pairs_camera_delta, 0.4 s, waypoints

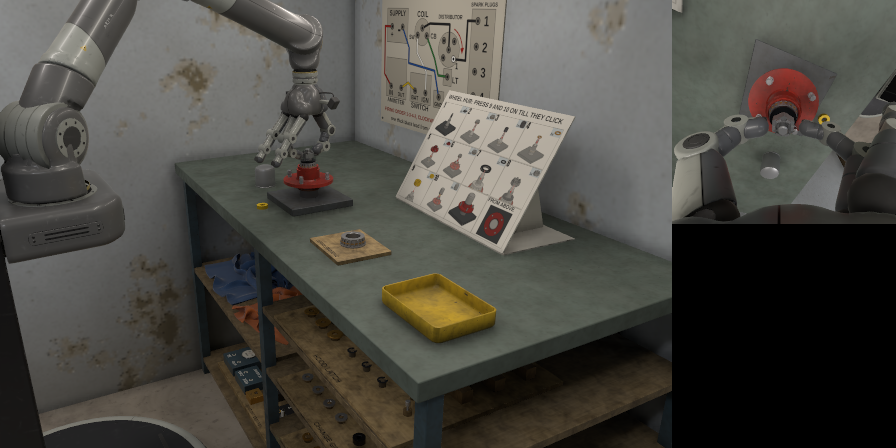R -70 -168 1504, 2 94 35, -70 25 -66, 37, tips 0 -31 158, 30 124 157, 0 29 160, -30 125 157. Base. Camera 484, -1 -94 -35

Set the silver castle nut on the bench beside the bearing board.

position x=+0 y=+0 z=+0 rotation rx=+0.0 ry=-0.3 rz=-0.1 grip=-11 thumb thumb_x=+0 thumb_y=+5 thumb_z=+0 index index_x=+0 index_y=+0 index_z=+0 middle middle_x=+0 middle_y=-6 middle_z=+0 ring ring_x=+0 ring_y=+0 ring_z=+0
